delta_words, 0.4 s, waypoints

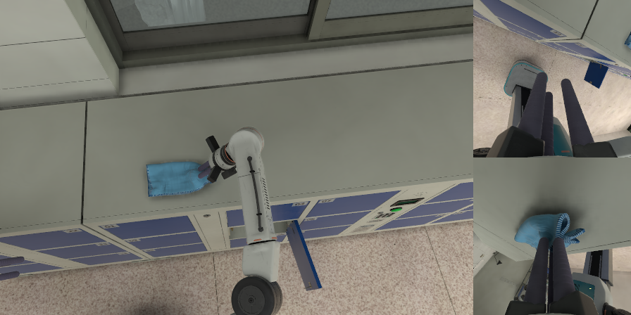R -113 1100 392, -56 83 -4, 83 56 6, 11. L -600 1010 96, 26 94 23, 70 -34 62, 30. Camera 2153, 0 93 37, 100 0 0

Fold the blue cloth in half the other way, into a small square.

R left 15 up 11 near 3 tipaway 1 tipright 11 close 5 L right 0 tipaway 0
